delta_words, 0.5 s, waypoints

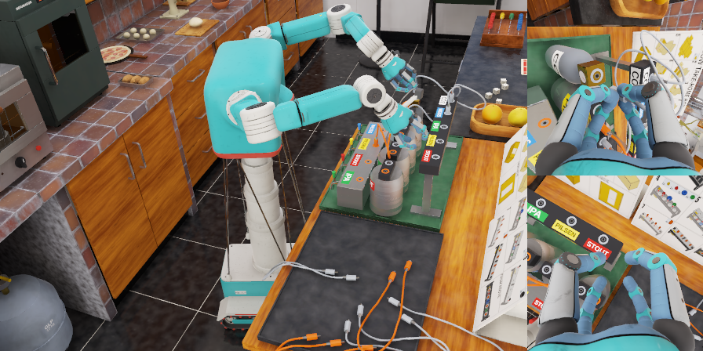R 331 833 1244, 62 78 7, -45 43 -78, 36, tips 0 -25 123, 25 0 123, 0 25 124, -25 0 123. L 421 908 1672, 65 72 -24, 74 -52 43, 5, tips 0 13 121, 3 0 116, 0 -6 116, -15 0 121. Base. Camera 1138, -7 59 80, 99 11 0

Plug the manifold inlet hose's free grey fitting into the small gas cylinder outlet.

R right 0 open 1t500500500i500500500m500500500r500500500 L right 4 down 19 away 10 tipaway 2 tipright 2 close 5t497478484i471500469m500531468r542495451 B500500500
